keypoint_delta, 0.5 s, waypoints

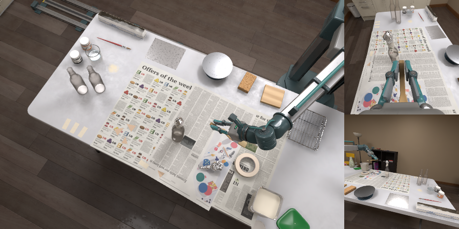R 197 1153 400, -70 58 42, 51 0 86, 15. Base. Camera 1436, 1 93 36, 100 -1 0

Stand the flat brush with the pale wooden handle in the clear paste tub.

R574516370482454519466455495 B500500500
